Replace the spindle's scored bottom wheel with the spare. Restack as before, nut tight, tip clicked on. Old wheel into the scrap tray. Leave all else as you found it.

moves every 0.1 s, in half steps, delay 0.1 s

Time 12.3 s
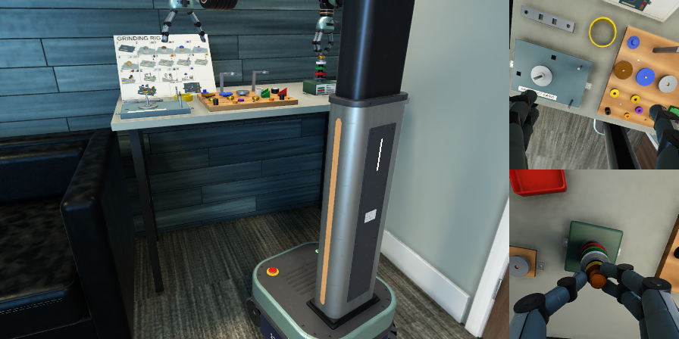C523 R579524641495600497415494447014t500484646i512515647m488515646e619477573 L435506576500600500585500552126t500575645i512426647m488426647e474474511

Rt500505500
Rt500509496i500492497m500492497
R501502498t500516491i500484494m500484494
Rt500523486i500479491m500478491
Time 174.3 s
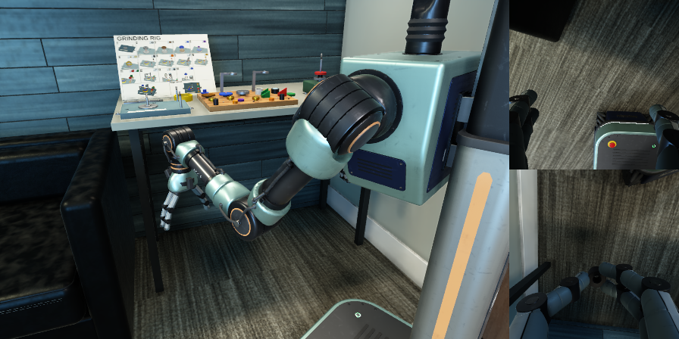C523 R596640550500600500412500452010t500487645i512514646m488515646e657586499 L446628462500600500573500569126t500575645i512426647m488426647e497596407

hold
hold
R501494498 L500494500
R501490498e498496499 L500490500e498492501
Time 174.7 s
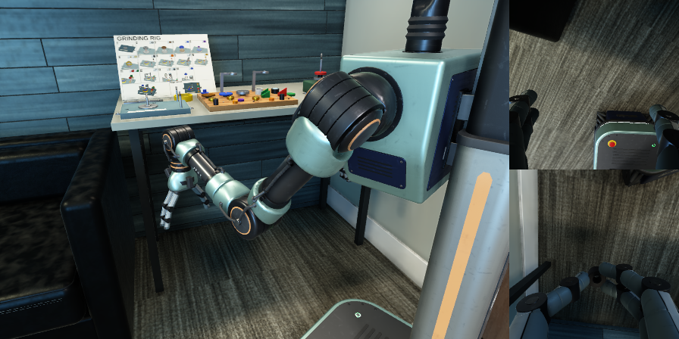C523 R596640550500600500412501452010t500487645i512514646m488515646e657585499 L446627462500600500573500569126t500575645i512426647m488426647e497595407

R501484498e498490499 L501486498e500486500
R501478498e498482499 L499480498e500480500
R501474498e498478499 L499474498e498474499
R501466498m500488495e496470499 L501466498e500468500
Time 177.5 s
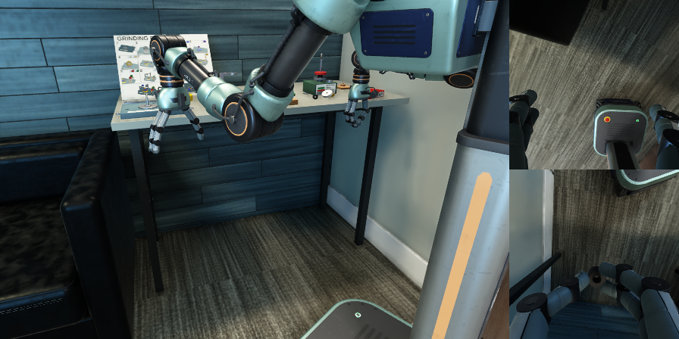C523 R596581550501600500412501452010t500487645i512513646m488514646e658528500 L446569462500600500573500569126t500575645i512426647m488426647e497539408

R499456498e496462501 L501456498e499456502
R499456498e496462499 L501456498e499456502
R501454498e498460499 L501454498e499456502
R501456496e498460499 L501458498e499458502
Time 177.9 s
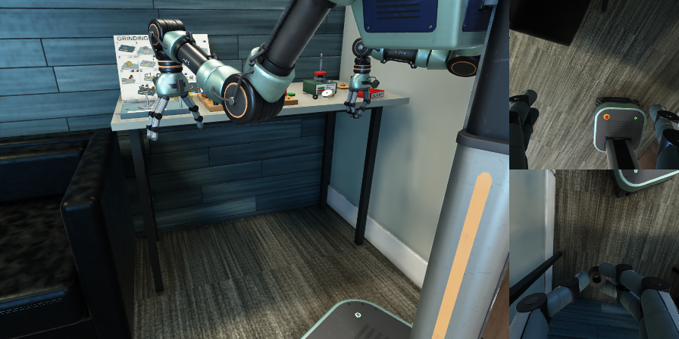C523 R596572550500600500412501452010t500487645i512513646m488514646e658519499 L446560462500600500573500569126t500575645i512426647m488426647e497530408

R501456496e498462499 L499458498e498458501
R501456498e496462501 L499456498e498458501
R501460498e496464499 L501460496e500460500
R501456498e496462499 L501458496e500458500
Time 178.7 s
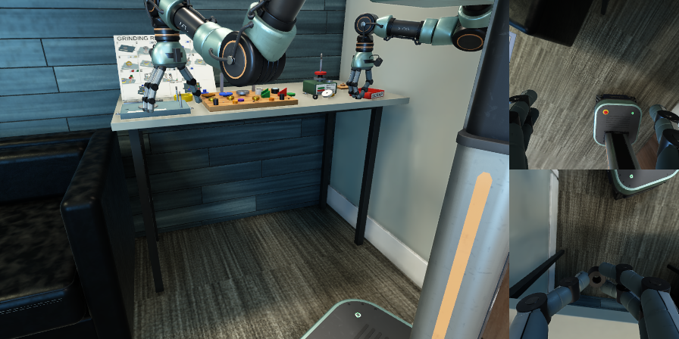C523 R596554550500600500412500452010t500487645i512513646m488514646e658501500 L446542462500600500573500569126t500575645i512426647m488426647e497513408

R501456498e496462501 L499456498e498456501
R501456498e496462501 L499456496e498456501
R501458496e496464499 L501460496e500458500
R501462496e495466496 L501464496e500458500
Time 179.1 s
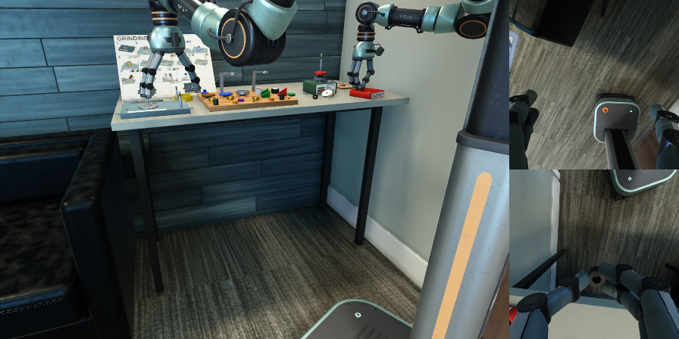C523 R596546550501600500412501452010t500487645i512513646m488514646e658492499 L446533462500600500573500569126t500575645i512426647m488426647e497504408

R501468498e491470495 L501470498e501460498
R501476498e493478496 L501478498e500470500
R499484496e496488499 L501484498e499484502
R501490496e498496501 Le498492501
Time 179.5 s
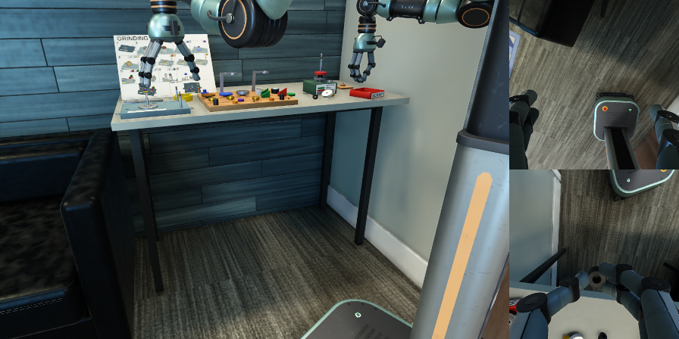C523 R596540550500600500412500452010t500487645i512513646m488514646e657485499 L446528462500600500573500569126t500575645i512426647m488426647e497496407

hold
hold
hold
R499492498 L499492496
R499480498e496488501 L499480496e498482501
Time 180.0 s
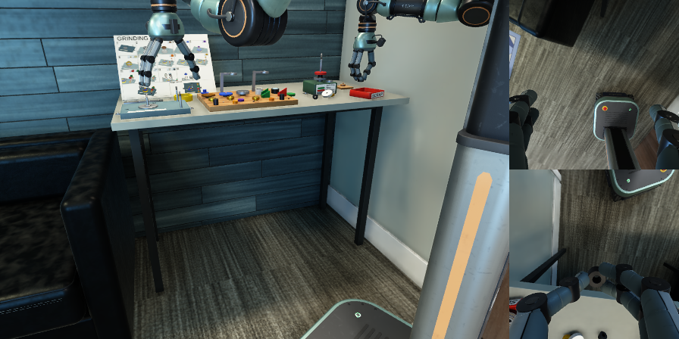C523 R596539550501600500412501452010t500487645i512513646m488514646e657484499 L446527462500600500573500569126t500575645i512426647m488426647e497495407

R501464498e496470501 L501464498e499466502
R501450496e499456502 L501450498e499454504
R501444496e499454504 L501446496e497454503
R501448496e497456503 L501450496e497454503
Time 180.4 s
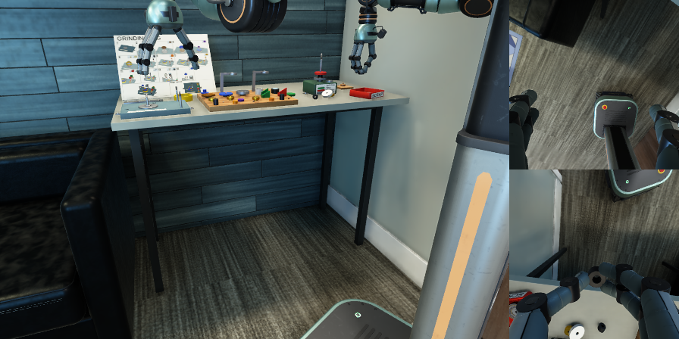C523 R596531550500600500412501452010t500487645i512513646m488514646e657478499 L446519462500600500573500569126t500575645i512426647m488426647e497490408

R501454498e496460501 L501454496e498456501
R501454498e496460501 L501456498e498456501
R501458498e496462499 L499458498e499456502
R501464496e493466496 L499466498e500458500
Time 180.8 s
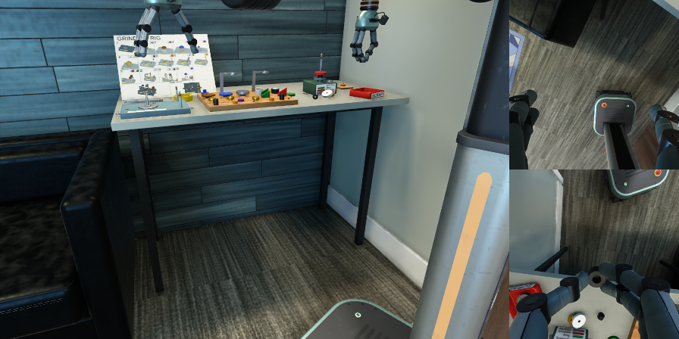C523 R596522550500600500412501452010t500487645i512513646m488514646e658469500 L446509462500600500573500569126t500575645i512426647m488426647e497480408

R501478496e492478493 L501478496e501468498
hold
hold
hold
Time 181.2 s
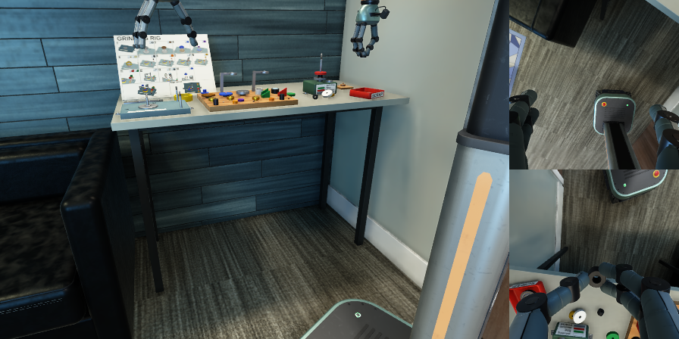C523 R596519550500600500412500452010t500487645i512513646m488514646e657463499 L446506462500600500573500569126t500575645i512426647m488426647e498474407

hold
hold
B503498501
B512493504
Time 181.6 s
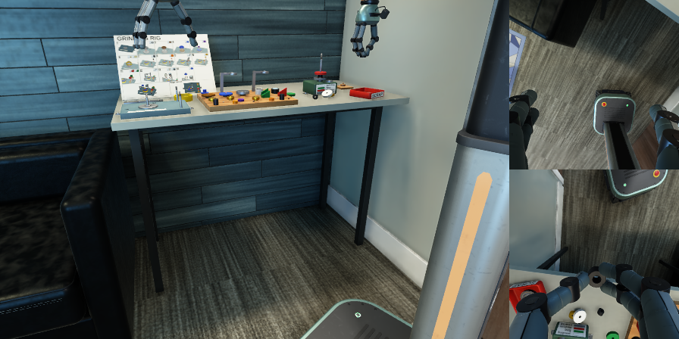C523 R596518550500600500412501452010t500487645i512513646m488514646e657464499 L446506462500600500573500569126t500575645i512426647m488426647e497474407

B523486508
B535479513
B543474516
B550471518
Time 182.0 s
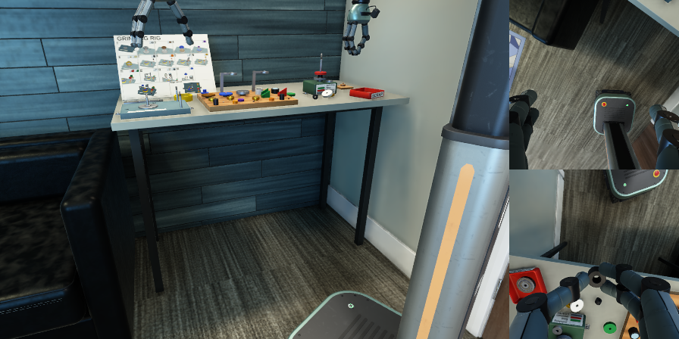C523 R589518562500600501414501450010t500487645i512513646m488514646e652464510 L442506469500600501571500571126t500575645i512426647m488426647e495474415

B554468519
B556467520
B554468520
B549472518
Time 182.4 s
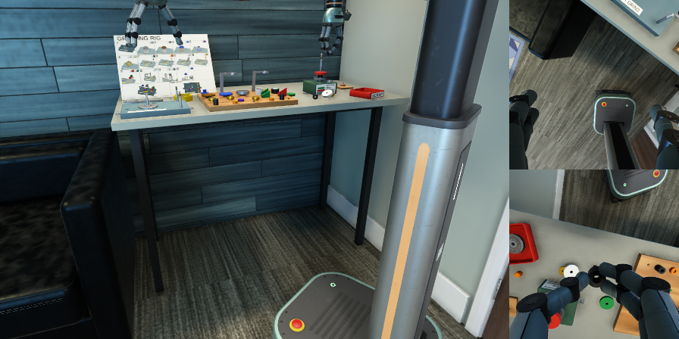C523 R573519590500600500417500445010t500487645i512513646m488514646e640464539 L431506489500600500566500575126t500575645i512426647m488426647e488474436

B543475516
B535479513
B525485510
L502496492 B513492505
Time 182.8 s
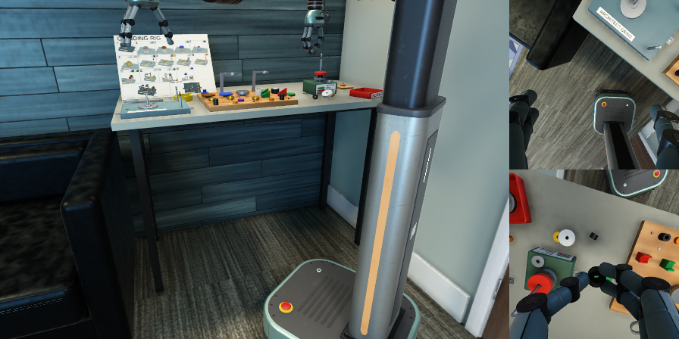C523 R560519609501600500419501441010t500487645i512513646m488514646e629463563 L423506501500600500563500578126t500575645i512426647m488426647e482474452

hold
hold
hold
hold
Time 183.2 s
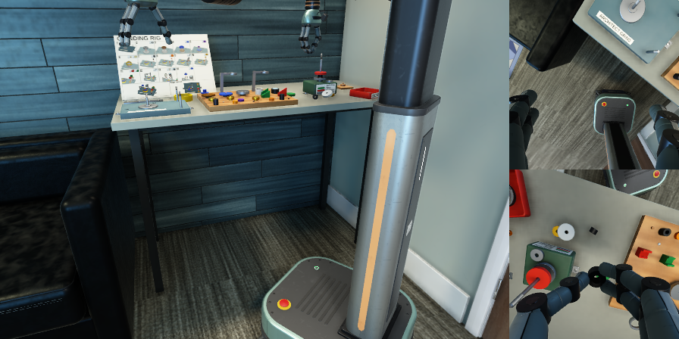C523 R559518609500600500420501441010t500487645i512513646m488514646e627463567 L422506502500600500563500578126t500575645i512426647m488426647e481475455

hold
hold
hold
hold
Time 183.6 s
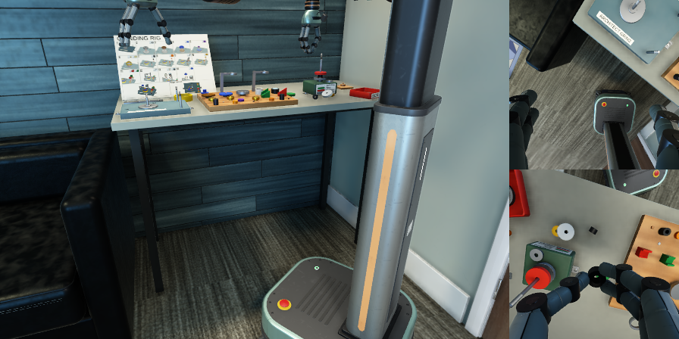C523 R559519610500600500419500441010t500487645i512513646m488514646e626464567 L422506503500600500563500578126t500575645i512426647m488426647e480474455

hold
hold
R514496517500504500500
R527498544500508500500
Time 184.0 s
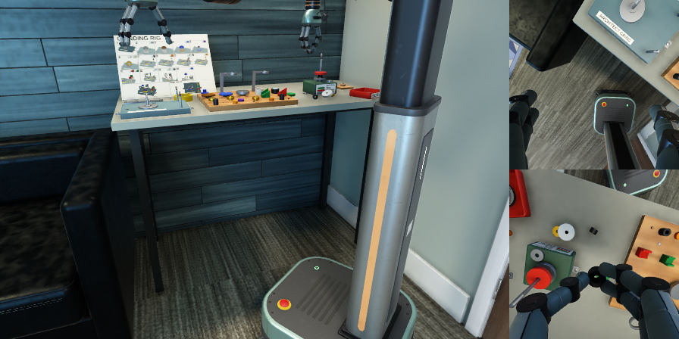C523 R560518610500600500419500441010t500487645i512514646m488514646e627463567 L422506502500600500563500578126t500575645i512426647m488426647e481474455

R542498567500512500500
R555496581499516502500
R558494584501516502500
R551494572502514501500
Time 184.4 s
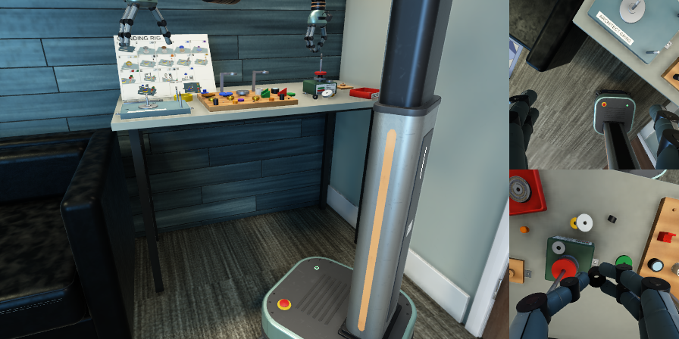C523 R569518626500600500414500449010t500487645i512513646m488514646e629456573 L422506502500600500563500578126t500575645i512426647m488426647e480474455

R540496554
R526498537500506500500
R519500527
R516502524
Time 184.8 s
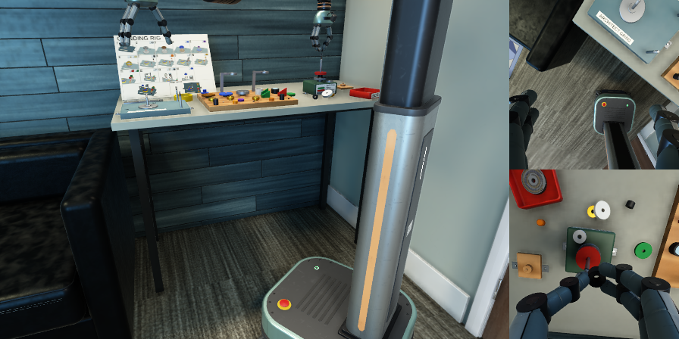C523 R577518637500600500411499455010t500486645i512513646m488514646e628452576 L422506502500600500563500578126t500575645i512426647m488426647e480474455

R511502512
hold
hold
hold
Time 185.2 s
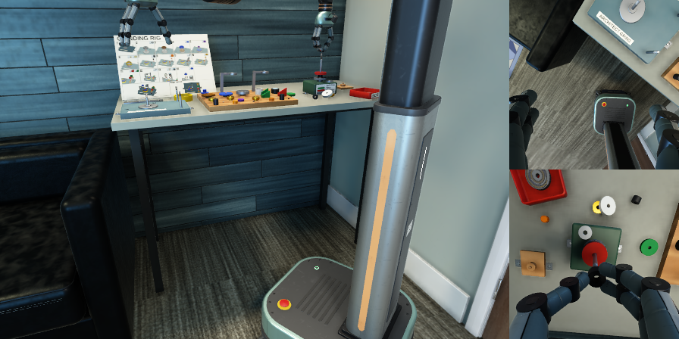C523 R578519640500600500411500455010t500486645i512513646m488514646e627452577 L422506502500600500563500578126t500575645i512426647m488426647e480474455

hold
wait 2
R500498494
hold
R501496496
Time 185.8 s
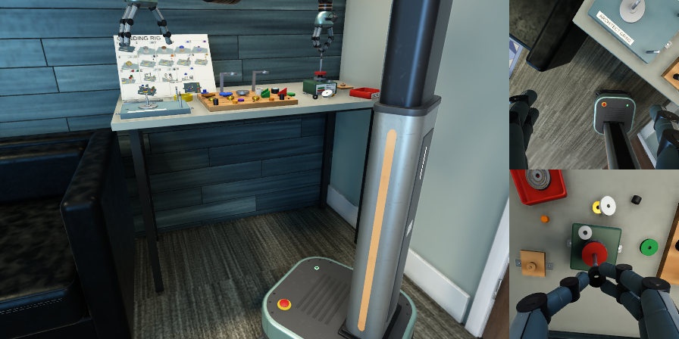C523 R578519640500600500411500455010t500486645i512513646m488514646e627452577 L422506502500600500563500578126t500575645i512426647m488426647e480474455

hold
hold
R501498498
R500502500
R502504501
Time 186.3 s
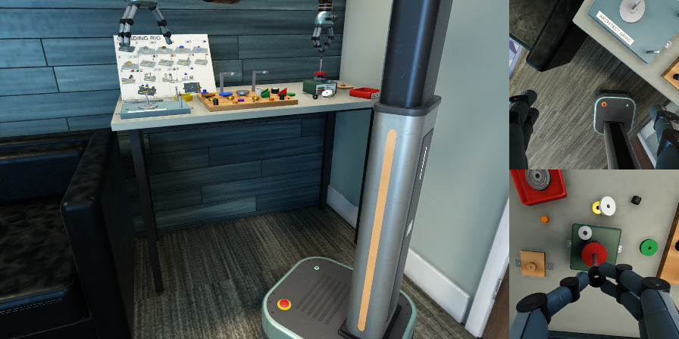C523 R578519640500600500411500455010t500486645i512513646m488514646e627452577 L422506502500600500563500578126t500575645i512426647m488426647e480474455

R502506499
R501506498
R501508496
R501508496
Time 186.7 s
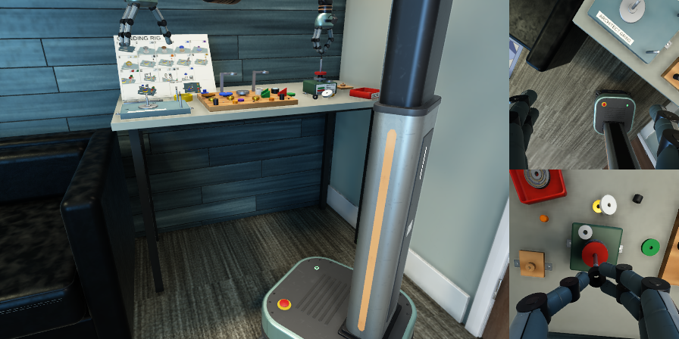C523 R578521640500600500411500455010t500486645i512513646m488514646e626454576 L422506502500600500563500578126t500575645i512426647m488426647e480474455

R501506496
R501504496
R501500496502500499500
hold
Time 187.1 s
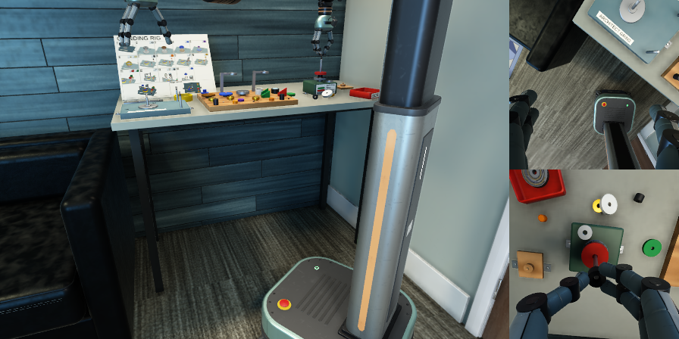C523 R578523640500600500411500455010t500486645i512513646m488514646e625455576 L422506502500600500563500578126t500575645i512426647m488426647e480474455

hold
R501514498
R501534498
R499552496
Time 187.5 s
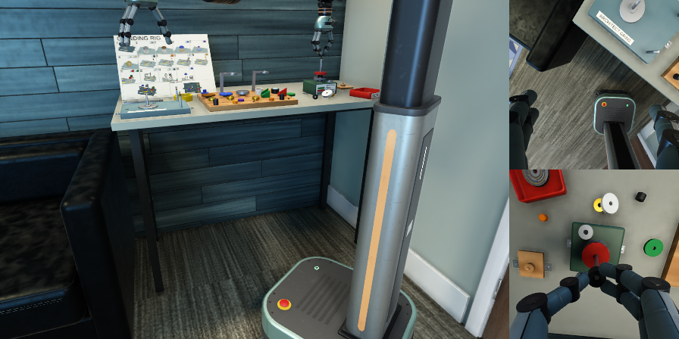C523 R578524640500600501411501455010t500486645i512513646m488514646e625456576 L422506502500600500563500578126t500575645i512426647m488426647e480474455

R499558496
R501550496
R501538498500500500500
R501524496
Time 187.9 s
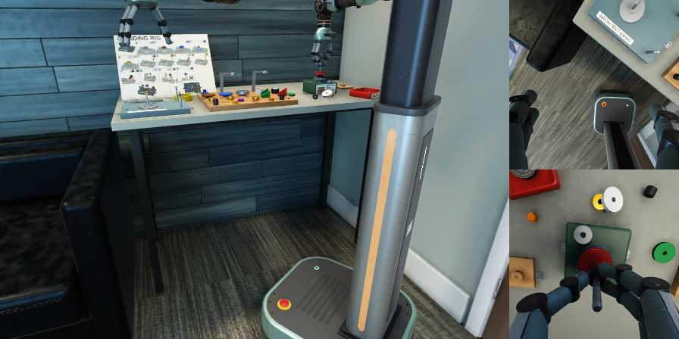C523 R578536640500600500411500455010t500486645i512513646m488514646e619462573 L422506502500600500563500578126t500575645i512426647m488426647e480474455

R501514496
R501508496
R501506498t500507497i500494498m500491496
R501502498t500502499i500498499m500497499
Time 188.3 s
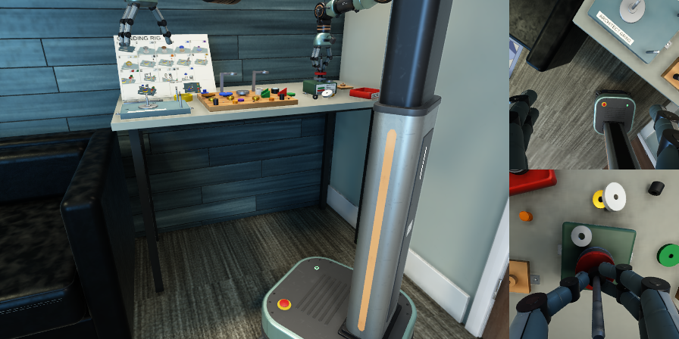C523 R578540640500600500411500455010t500486645i512513646m488514646e617464572 L422506502500600500563500578126t500575645i512426647m488426647e480474455

Rt500499500i500501500m500501500
Rt500499500i500503500m500503500
Rt500498500i500504500m500504500
Rt500496500i500505500m500504500
